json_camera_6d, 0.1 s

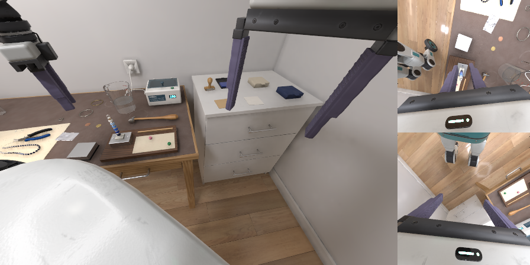R 123 -33 238, 0 72 69, -83 -39 40, 128. L -416 -95 424, 0 72 69, -52 -59 62, 35. Camera 450, 0 -72 -69
{"right": {"position": [0.123, -0.033, 0.238], "rotation": [-0.555, 0.576, -0.601, -0.832, -0.386, 0.398], "gripper": 0.128}, "left": {"position": [-0.416, -0.095, 0.424], "rotation": [-0.854, 0.363, -0.373, -0.521, -0.590, 0.617], "gripper": 0.035}}

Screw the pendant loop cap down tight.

{"right": {"position": [0.123, -0.033, 0.238], "rotation": [-0.554, 0.576, -0.600, -0.832, -0.385, 0.398], "gripper": 0.128}, "left": {"position": [-0.427, -0.093, 0.421], "rotation": [-0.820, 0.399, -0.410, -0.572, -0.567, 0.593], "gripper": 0.035}}
